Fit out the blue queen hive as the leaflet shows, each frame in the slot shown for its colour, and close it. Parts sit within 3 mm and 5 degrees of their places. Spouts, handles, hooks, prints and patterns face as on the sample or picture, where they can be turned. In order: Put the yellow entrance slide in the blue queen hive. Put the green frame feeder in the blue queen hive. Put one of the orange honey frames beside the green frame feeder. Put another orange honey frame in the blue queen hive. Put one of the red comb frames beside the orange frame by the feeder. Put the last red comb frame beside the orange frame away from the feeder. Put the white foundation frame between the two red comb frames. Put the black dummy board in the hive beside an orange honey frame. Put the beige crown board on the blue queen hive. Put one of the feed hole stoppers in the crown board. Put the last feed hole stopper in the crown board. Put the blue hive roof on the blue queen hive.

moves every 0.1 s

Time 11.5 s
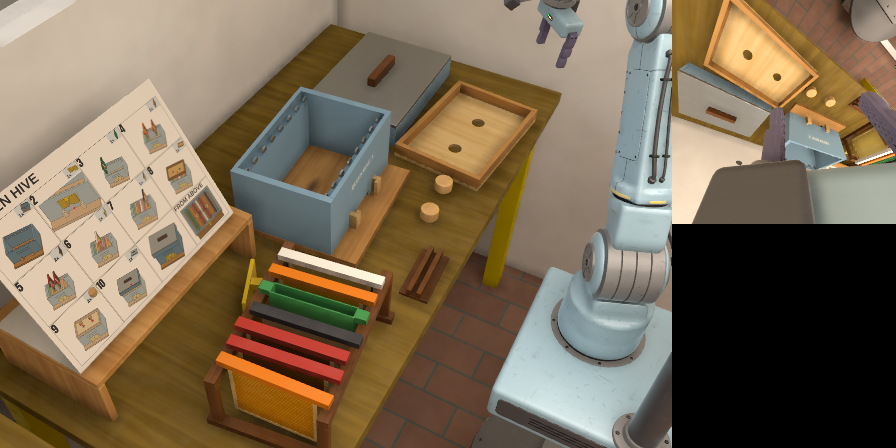C546 R604705578492600505529507405072e621639496

hold
R496501498
R491503494500499500500
R482506488500498500500
R473508483500497499495
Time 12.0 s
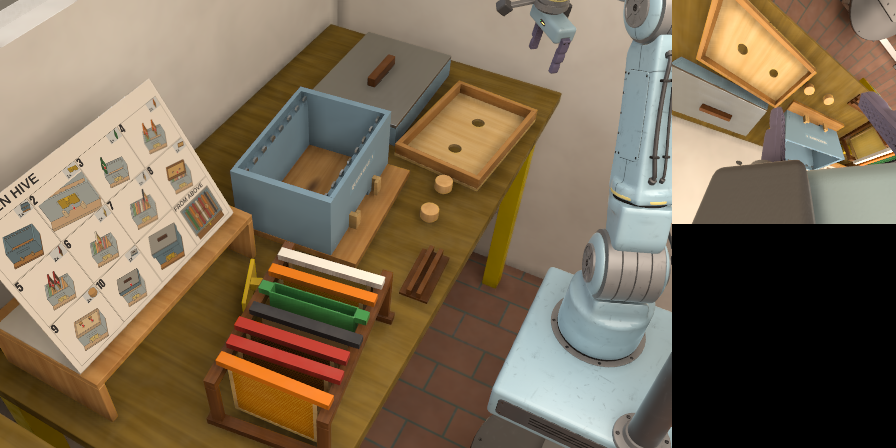C546 R599706574492600505531507405070e619638495

R464511479500496499500
R459513475500496499500
R457514473500496499500
R456514473500496499495
R456514473500496499500
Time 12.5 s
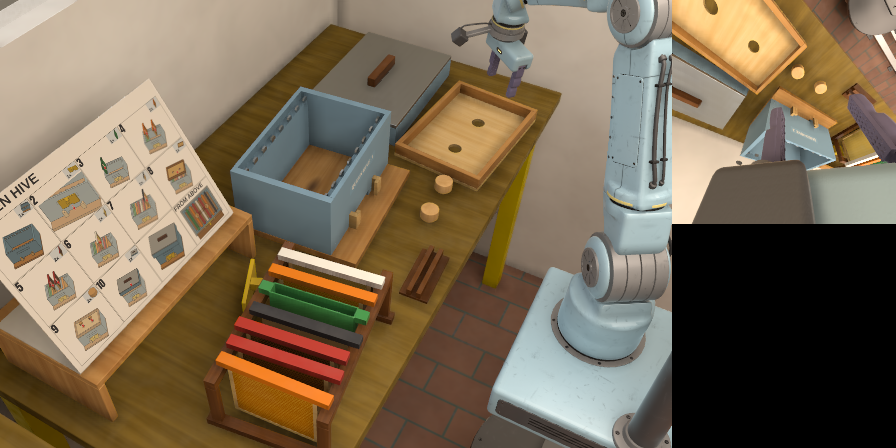C546 R576714560493600505538507408062e611635489

R456514472500496499500e488499496
R457514472500496499500
R458514473500496499495
R456514473500495499500
R456513473500494500500
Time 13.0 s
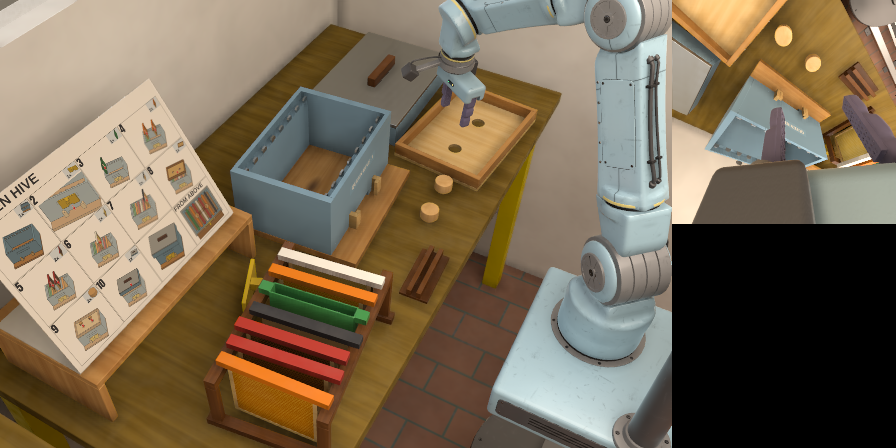C546 R551722545495600504546506412057e603636488

R457512472499493499500
R457511472499492498495
R457511472499489498500
R457509471499487499500e479509506
R457508470499485498500e478510507
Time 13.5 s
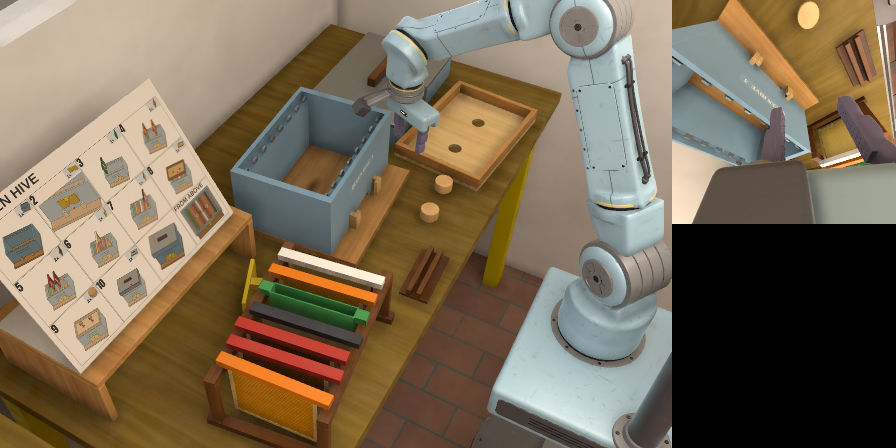C546 R527727530498600502563503423052e591639490

R457507469498483497495
R458506469498481497500
R458505469498479497500
R458504468497477497500
R458503467497475496495
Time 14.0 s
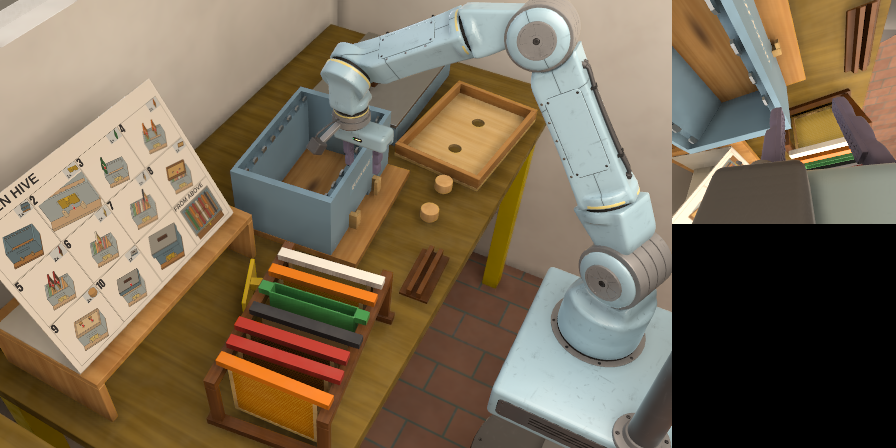C546 R504730513505600498588495453045e575647492

R459502467497472496500e466521502
R460502468497471496500e465524501
R461504468496470496500
R462507466495468496495
R466511468493467496500
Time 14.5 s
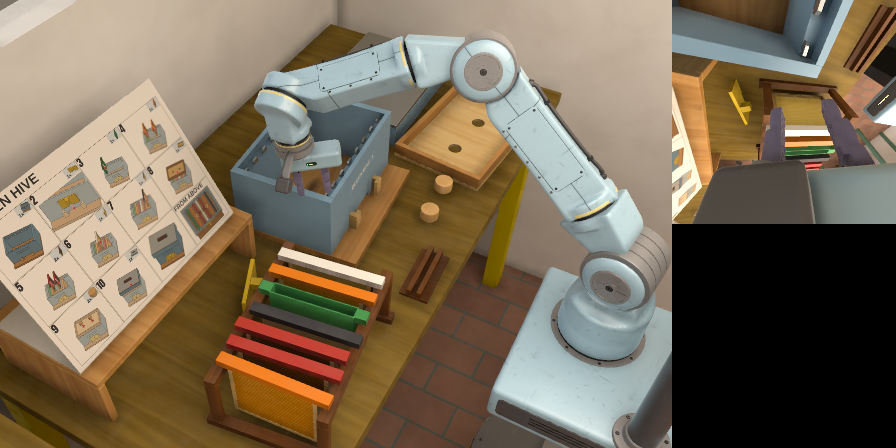C546 R482733494515599496598485510037e555660491

R471513470493467496500
R474515471492466496500
R477517472492466497497
R480519475491467497500
R483520476491467497500
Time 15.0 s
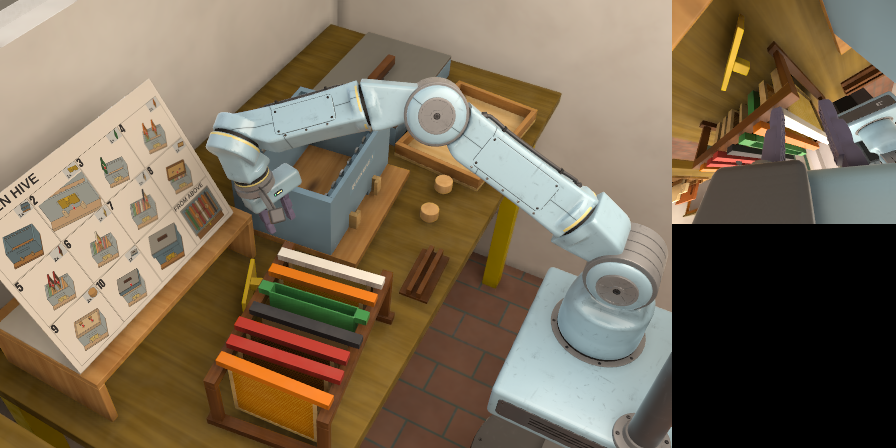C546 R469742479526596493571486569034e537677484

R485522478491467496500e476533487
R488523479490467496500
R491522481490470497500
R493520483491474497500
R495516488493480498500
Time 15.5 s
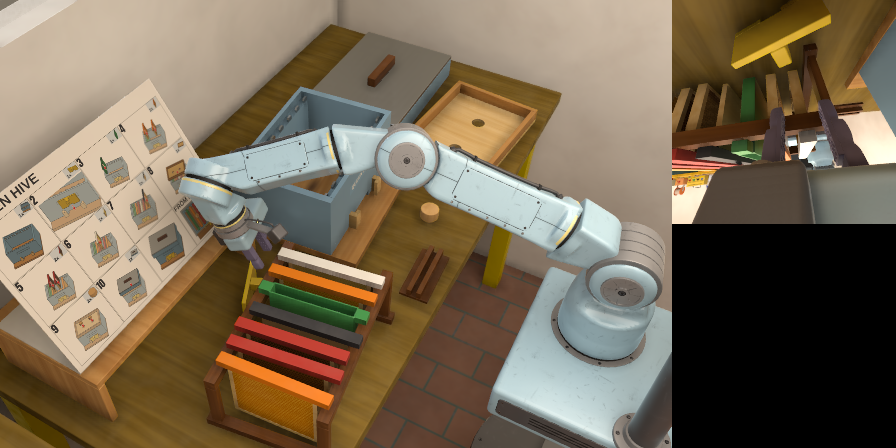C546 R463753469537593494523497597034e526693475

R497512493496486499500
R499505497498493499500
R499502498
hold
hold
R500501501500500500497
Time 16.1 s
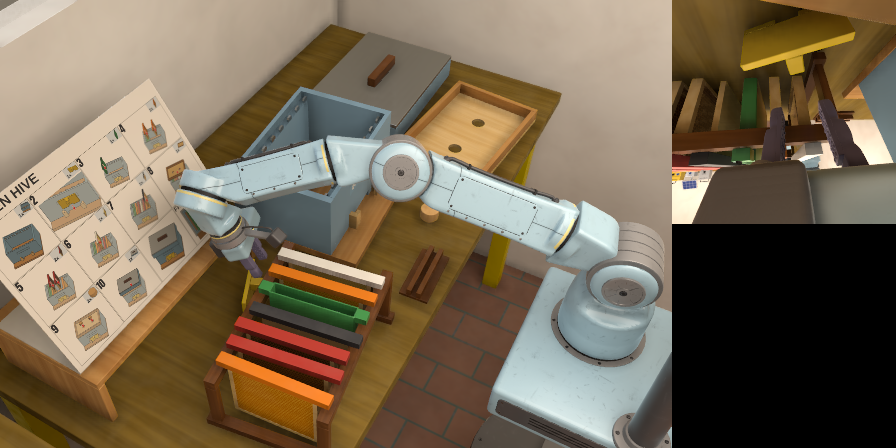C546 R463756467538592495513500599034e524697473

R500506502
R499513503500499500496
R498521503
R498525503
R499522502
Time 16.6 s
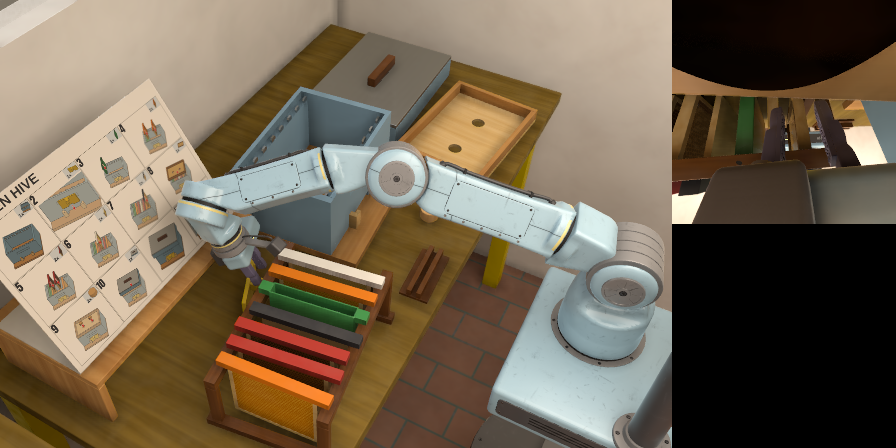C546 R462764469538592495512500599030e522702474

R500515501
R500507500
hold
hold
hold
R500501500
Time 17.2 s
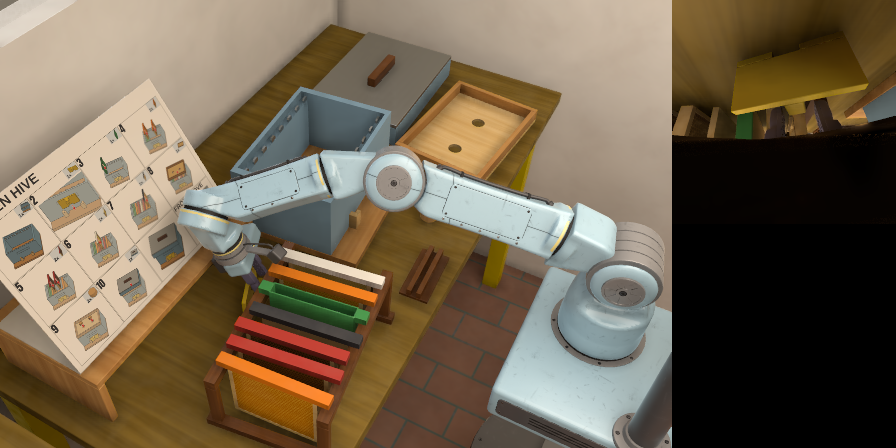C546 R462768469538592495512500599030e522704474

R500503500
R500505500
R500506500
R500505500
R500503500
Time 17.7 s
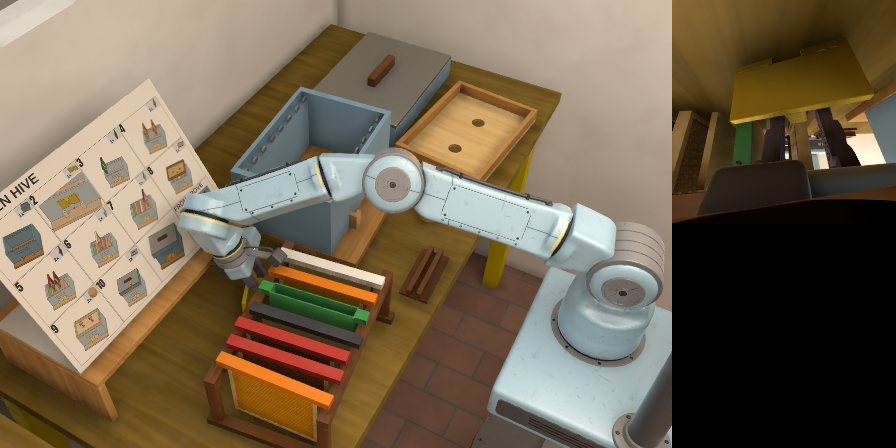C546 R462770469538592495512500599030e522705474

hold
hold
R500500500501499501488
R500500502
R500499505500500500500
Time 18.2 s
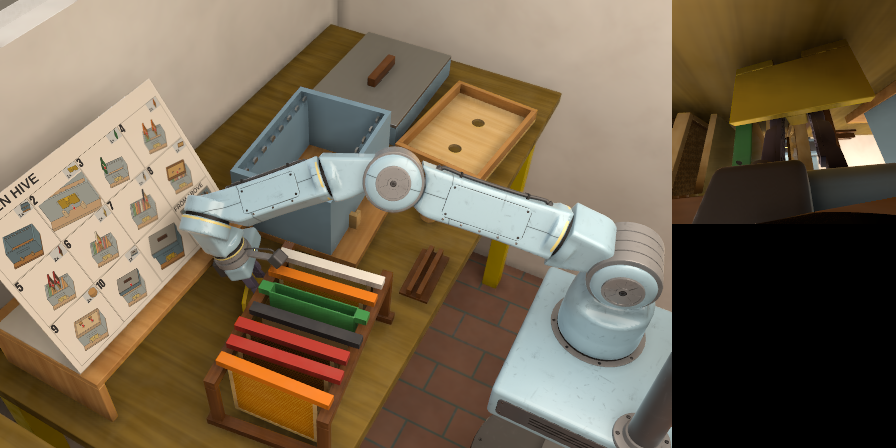C546 R462771469538593496511499599018e522704474

hold
hold
hold
R500500500500500500495
hold
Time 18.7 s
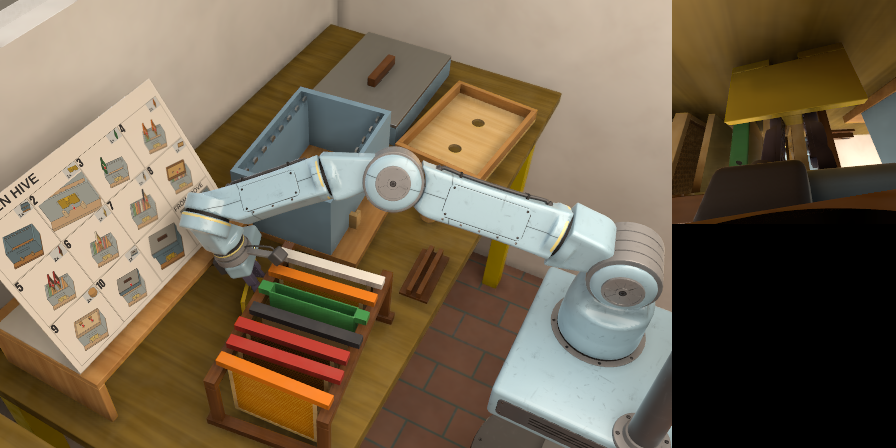C546 R462771470538592496512499599018e522705475

R500500500500500500493
hold
hold
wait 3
R500493500
R500484501
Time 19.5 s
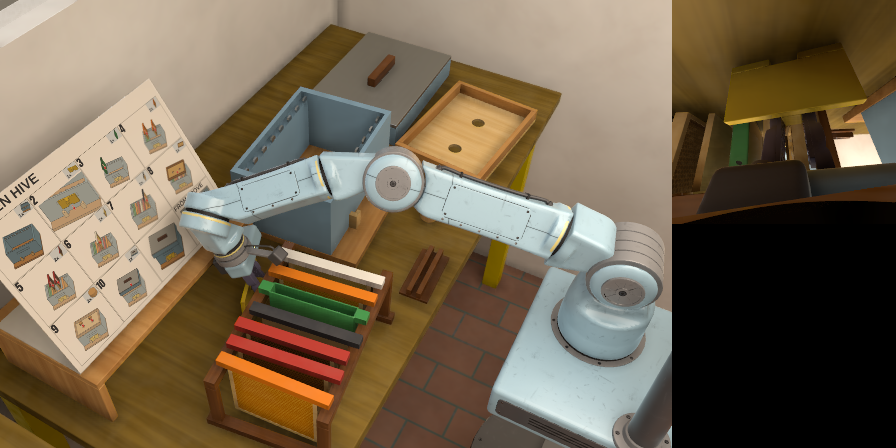C546 R462770470538592496512499599017e522704475

R500472501
R500463500
R503454498501501501500e508475499
R506449497501501502500
R510447497502501504500
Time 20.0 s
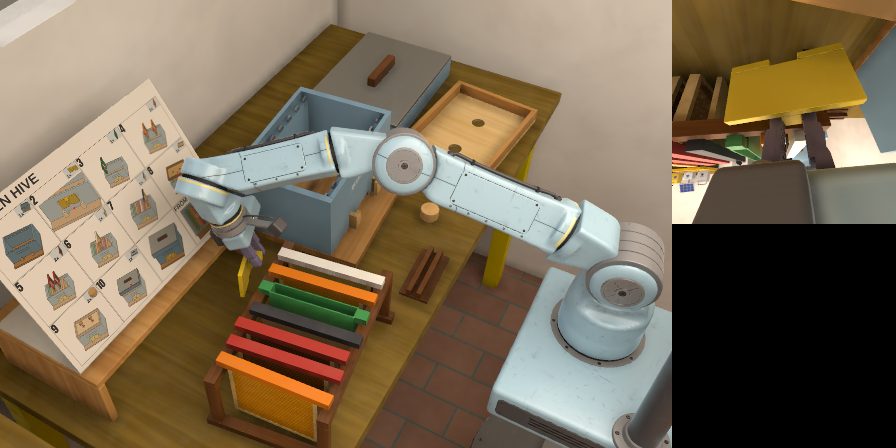C546 R463751470537593497513499599017e526692474

R514449496502502506500
R521455501502503507500
R527461508503503508500
R533470517503503508500e545453524
R539479525502504508500e550457527
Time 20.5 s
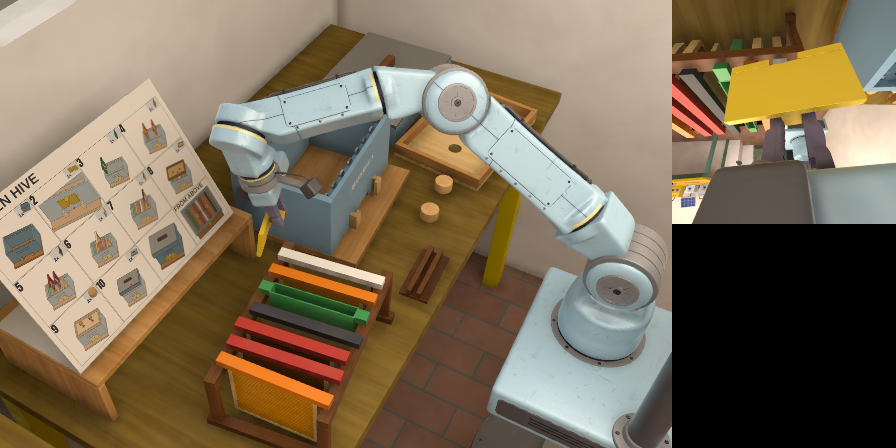C546 R476725473523597500518496598017e544665481

R541489531502504508500e552462524
R541494532502503508500e551468519
R541498533502502508500e550472515
R541499534502502507500e549475510
R541500534502503507500e547478506
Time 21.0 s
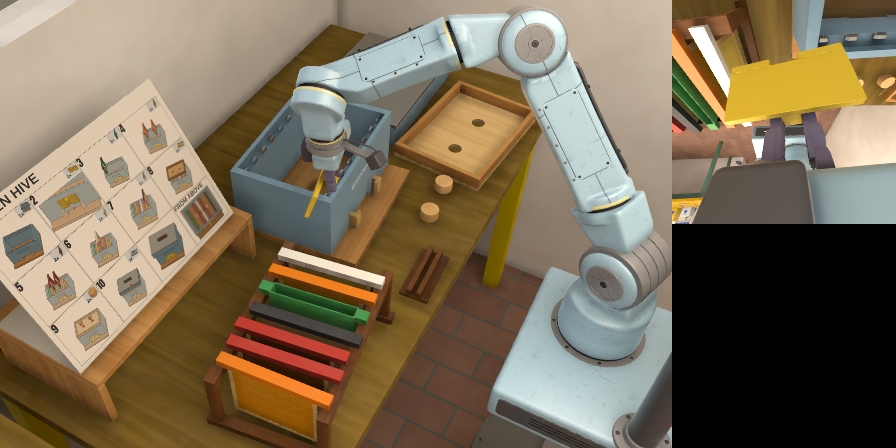C546 R499722490508600503525495597017e573648491

R540500534502503507500e546479502
R541501535502503507500e544481499
R540503534502503507500e542484496
R540507534502503508500e540487495
R537511534503503509500e535490496
